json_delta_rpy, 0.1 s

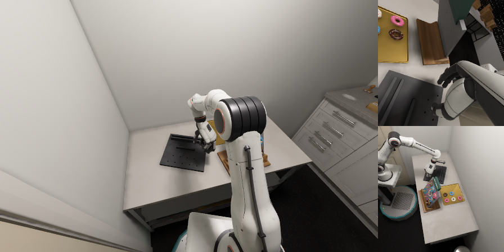R 569 165 139, -10 33 -94, -38 -89 -27, 62, tips 21 25 176, 33 108 178, 8 108 178, -14 57 93, -30 56 85. Base. Head 8 45. Camera 23 169 848, 71 9 -70, 13 -99 0

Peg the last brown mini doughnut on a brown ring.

{"arm": {"position": {"x": 22.4, "y": -9.1, "z": -3.9}, "rotation": {"roll": -1.4, "pitch": -1.7, "yaw": 1.2}}}
